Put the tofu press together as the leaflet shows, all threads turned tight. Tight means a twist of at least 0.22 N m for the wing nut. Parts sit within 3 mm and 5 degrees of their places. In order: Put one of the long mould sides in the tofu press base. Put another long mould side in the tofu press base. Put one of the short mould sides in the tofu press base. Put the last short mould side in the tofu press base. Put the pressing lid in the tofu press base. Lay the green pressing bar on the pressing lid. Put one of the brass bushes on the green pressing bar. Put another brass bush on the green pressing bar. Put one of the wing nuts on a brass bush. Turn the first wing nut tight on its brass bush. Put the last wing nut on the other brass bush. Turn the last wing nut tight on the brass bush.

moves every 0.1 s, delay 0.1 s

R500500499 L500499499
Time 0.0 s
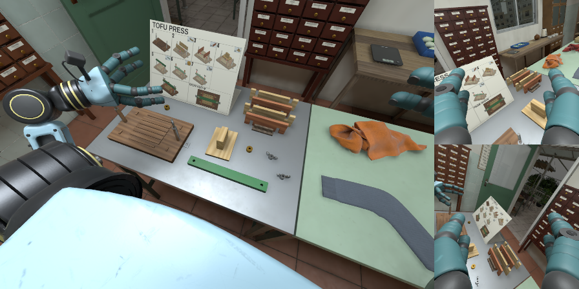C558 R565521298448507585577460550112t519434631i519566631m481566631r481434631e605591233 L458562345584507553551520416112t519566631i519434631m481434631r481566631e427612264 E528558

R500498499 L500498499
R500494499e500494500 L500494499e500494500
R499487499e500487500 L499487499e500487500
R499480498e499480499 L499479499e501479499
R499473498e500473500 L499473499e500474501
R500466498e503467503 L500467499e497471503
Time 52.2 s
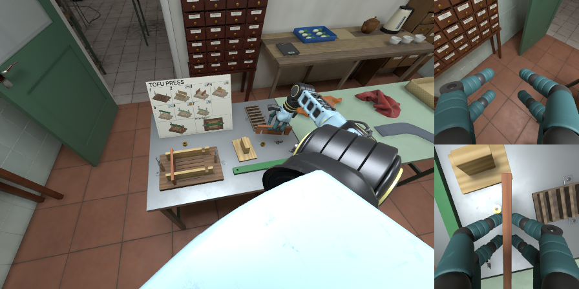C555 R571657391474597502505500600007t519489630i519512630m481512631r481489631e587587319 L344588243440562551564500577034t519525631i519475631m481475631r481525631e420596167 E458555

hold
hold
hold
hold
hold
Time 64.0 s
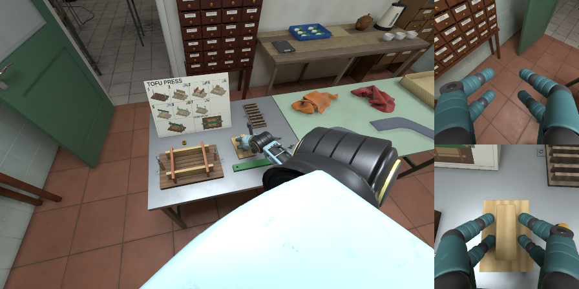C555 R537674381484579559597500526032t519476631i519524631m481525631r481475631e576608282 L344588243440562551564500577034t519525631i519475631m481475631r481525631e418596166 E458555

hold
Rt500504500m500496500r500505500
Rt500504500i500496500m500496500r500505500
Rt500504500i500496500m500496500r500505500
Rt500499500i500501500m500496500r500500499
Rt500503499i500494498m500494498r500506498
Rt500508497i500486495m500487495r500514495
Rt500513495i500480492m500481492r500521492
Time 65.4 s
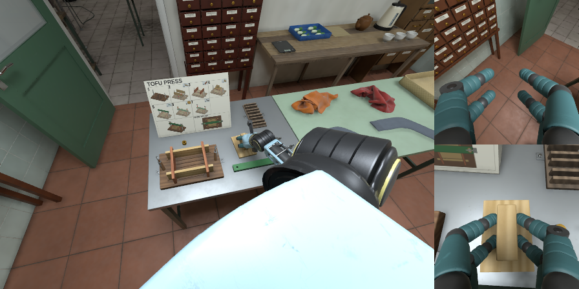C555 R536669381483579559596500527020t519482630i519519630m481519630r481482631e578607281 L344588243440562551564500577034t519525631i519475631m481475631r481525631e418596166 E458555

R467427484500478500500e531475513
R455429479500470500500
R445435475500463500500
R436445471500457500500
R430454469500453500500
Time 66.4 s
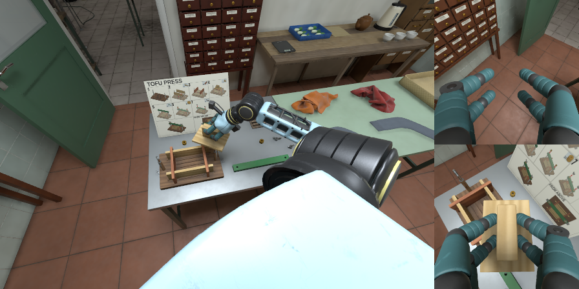C555 R491629362442579520532500595020t519482630i519519630m481519630r481482631e587590310 L344588243440562551564500577034t519525631i519475631m481475631r481525631e418596166 E458555

R443541476500461501500
R458551482500471501500
R474551488500482501500
R487540493
R495524497501496501500
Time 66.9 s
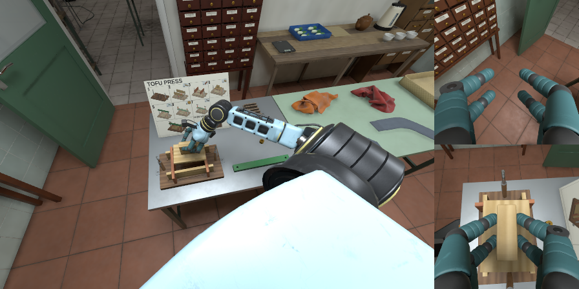C555 R470644352440579489483500598020t519482630i519519630m481519630r481482631e570596320 L344588243440562551564500577034t519525631i519475631m481475631r481525631e418596165 E458555

hold
hold
hold
R501500500
hold
R501501500500501499500
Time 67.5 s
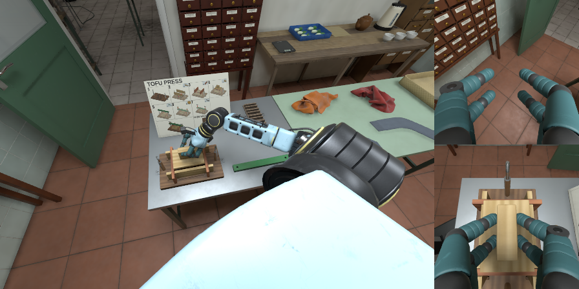C555 R468650351439579487479499598020t519482630i519519630m481519630r481482631e567598319 L344588243440562551564500577034t519525631i519475631m481475631r481525631e418596166 E458555

R500502500
R500504500
R500505500500501500500
R501506500
R501507499
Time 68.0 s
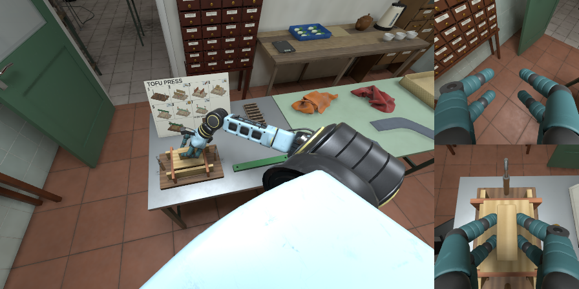C555 R468652352440579488480500598020t519482630i519519630m481519630r481482631e566599319 L344588243440562551564500577034t519525631i519475631m481475631r481525631e418596166 E458555

R501507499
R501507499
R501507500
R501507500
R501507499
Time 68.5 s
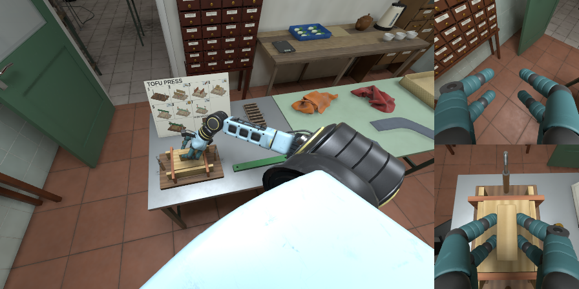C555 R468655352440579488481500598020t519482630i519519630m481519630r481482631e566600319 L344588243440562551564500577034t519525631i519475631m481475631r481525631e418596166 E458555

R501507499t500510497
R501507499
R501506499
R501506500
R501507500
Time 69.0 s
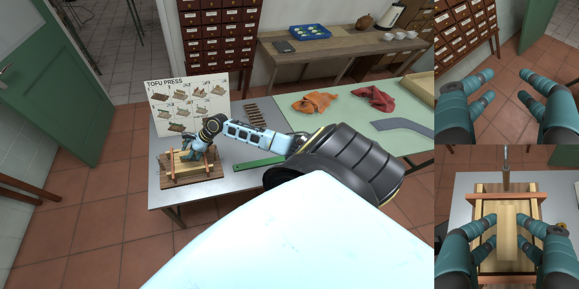C555 R468658352440579488481500598021t519482630i519519630m481519630r481482631e565601318 L344588243440562551564500577034t519525631i519475631m481475631r481525631e418596166 E458555

R501507500
R501507499
R501506499
R501507499
R501507500
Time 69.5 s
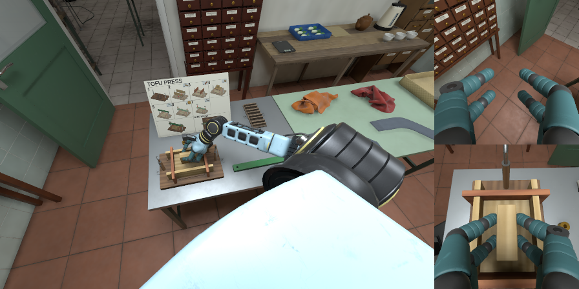C555 R468661352440579488481500598021t519482630i519519630m481519630r481482631e564601317 L344588243440562551564500577034t519525631i519475631m481475631r481525631e418596166 E458555

R501507500
R501507499
R501507499
R501507499
R501507500
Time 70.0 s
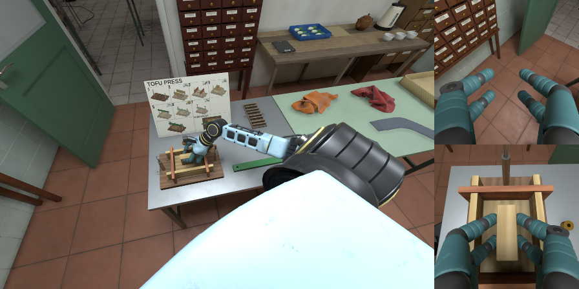C555 R468664352440579488481500598021t519482630i519519630m481519630r481482631e563602317 L344588243440562551564500577034t519525631i519475631m481475631r481525631e418596166 E458555

R501507500
R501507500
R501505499
hold
hold
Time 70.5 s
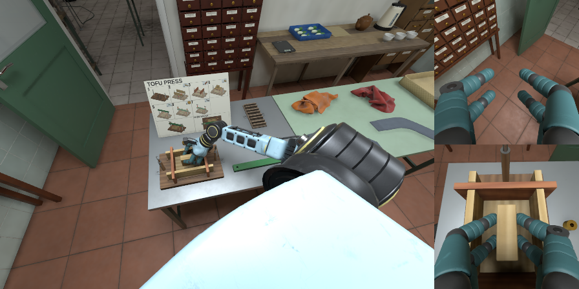C555 R468667352440579488481500598021t519482630i519519630m481519630r481482631e562603316 L344588243440562551564500577034t519525631i519475631m481475631r481525631e418596166 E458555

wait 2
Rt500507498i500488496m500488496r500513495
R501500500t500502499i500497499m500497499r500503499
Rt500498500i500502500m500502500r500498500
R501497500t500496500i500504500m500504500r500496500
R501488499t500496500i500504500m500504500r500496500
R502475499
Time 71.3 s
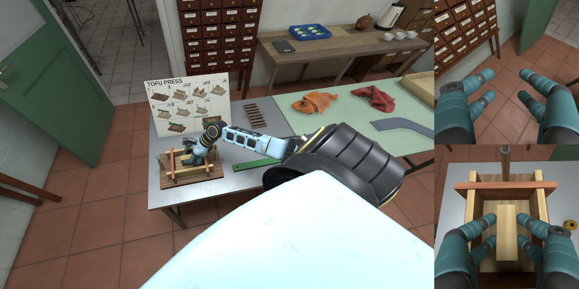C555 R468667352440579488481500598027t519479630i519522630m481522631r481479631e562603316 L344588243440562551564500577034t519525631i519475631m481475631r481525631e418596166 E458555

R505455499500500499500t500498500i500502500m500502500r500496500
R512440500501500498500t500498500i500502500m500502500
R530437501501500495500
R550444502501499492500
R569460503502499489500t500499500
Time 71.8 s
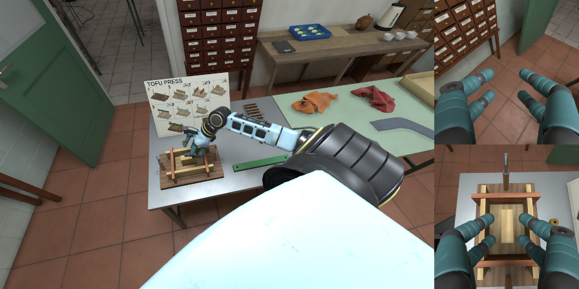C555 R473648352442581490481499598033t519475630i519525631m481525631r481475631e570597319 L344588243440562551564500577034t519525631i519475631m481475631r481525631e418596166 E458555

R581476503502499487500
R587492502502499486500t500499501i500501501e552442494
R588503502502499485500e544453485
R588513503502499485500e536469475
R588519503503499484500e529485467
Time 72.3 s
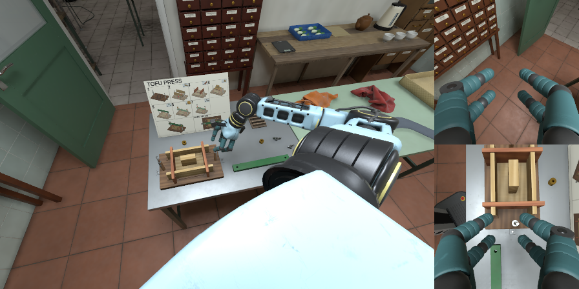C555 R506641354457590492481499598036t519474631i519526631m481525631r481475631e590577318 L344588243440562551564500577034t519525631i519475631m481475631r481525631e418596166 E458555

R588526504503499484500
R588531504503499484500e517505462
R586537504503499485500e512510464
R584542504503500485500e506518464
R577548503503500486500e501517473
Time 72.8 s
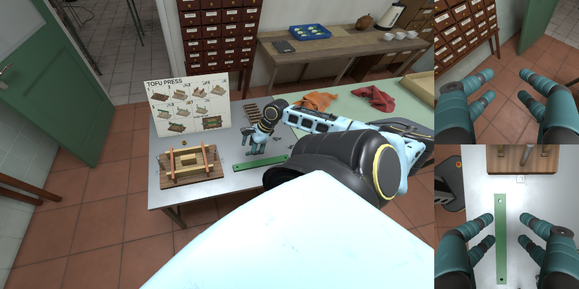C555 R536651356474596495479499598036t519474631i519526631m481525631r481475631e600575304 L344588243440562551564500577034t519525631i519475631m481475631r481525631e418596166 E458555

R569552501502500488500
R551550500501500491500
R534543500501500493500
R518529500
R509515499
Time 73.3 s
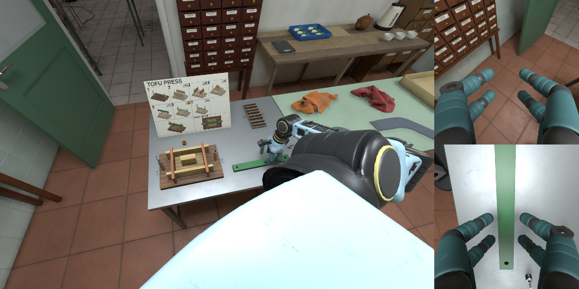C555 R562672357488599497479500598036t519474631i519526631m481525631r481475631e599581298 L343588243440562551564500577034t519525631i519475631m481475631r481525631e418596166 E458555

hold
hold
hold
hold
R500509500t500496500i500504500m500505501r500496500
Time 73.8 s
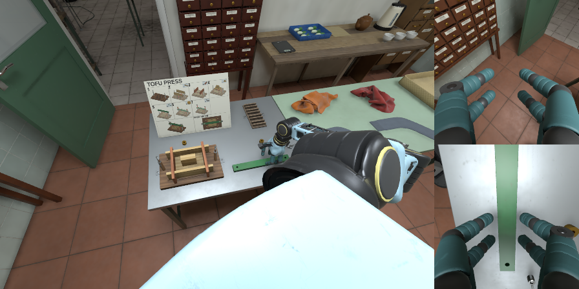C555 R563674357490599498479500598036t519474631i519526631m481525631r481475631e598582298 L344588243440562551564500577034t519525631i519475631m481475631r481525631e418596166 E458555

R500519500
R500527500m500504500
R500528500
R500520499
R500511499
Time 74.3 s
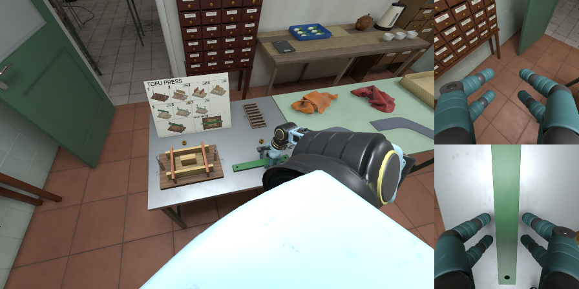C555 R563681357490599497479500598043t519470631i519529631m481529631r481471631e595586299 L344588243440562551564500577034t519525631i519475631m481475631r481525631e418596166 E458555

hold
R501501499
hold
hold
Rt500505500i500494500m500495500r500504500
hold
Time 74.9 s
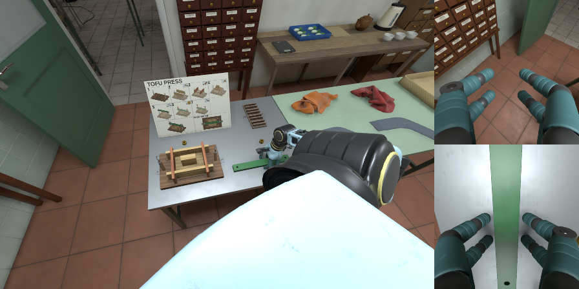C555 R563684357490599498479500598043t519470631i519530631m481530631r481471631e594588300 L344588243440562551564500577034t519525631i519475631m481475631r481525631e418596166 E458555

Rt500505500r500505500
Rt500506500i500494500m500495500r500505500
Rt500505500i500494500
Rt500500499i500499499m500496500r500504500
Rt500500499m500496500r500505500
Rt500505499i500492498m500495499r500505499
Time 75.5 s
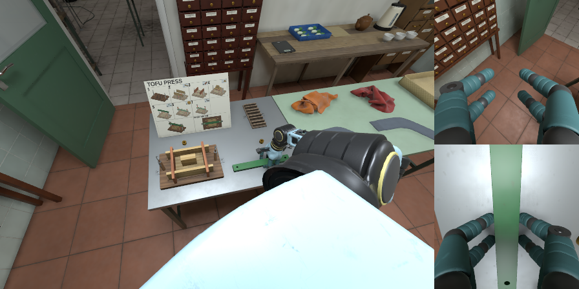C555 R563684357490599498479500598032t519476631i519524632m481524631r481476631e594587300 L344588243440562551564500577034t519525631i519475631m481475631r481525631e418596166 E458555

Rt500513496i500481494m500485495r500515495
Rt500520494i500471489m500474490r500526490
R500495499t500521492i500469486m500472488r500528488
R500484499
R495467499i500469486
R488450499
R476439498
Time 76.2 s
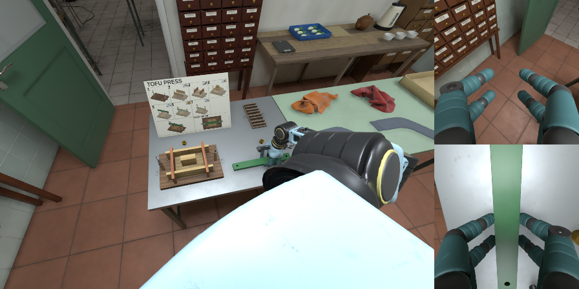C555 R563678357490599498479500598028t519479631i519522631m481522630r481478630e596585299 L344588243440562551564500577034t519525631i519475631m481475631r481525631e418596165 E458555

R463434497
R449436497
R439442497
R432449496e491491534
R427455496
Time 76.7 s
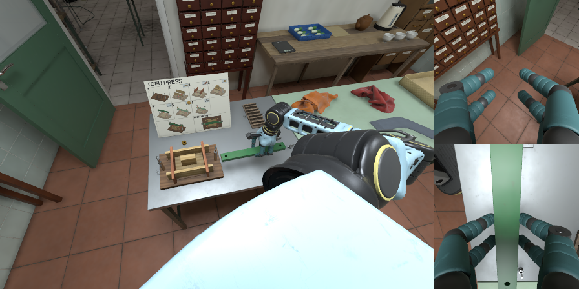C555 R548656356490600498479500598028t519479631i519522631m481522630r481478630e599579301 L344588243440562551564500577034t519525631i519475631m481475631r481525631e418596166 E458555

R423461495
R421466496e468492555
R421472496500501501500e458509548
R421477497e446530536
R418482497
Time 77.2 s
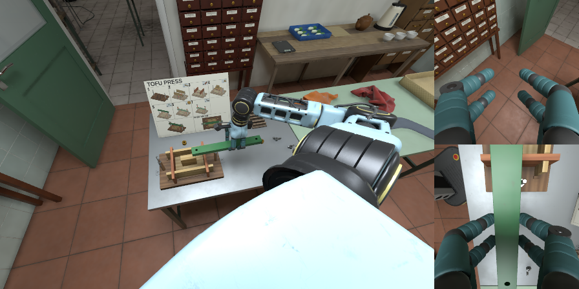C555 R515640355491600498480500598028t519479631i519522631m481522630r481478630e590576320 L344588243440562550564500577034t519525631i519475631m481475631r481525631e418596166 E458555

R414488496
R416497495
R422507495
R437517496501499501500
R459525497
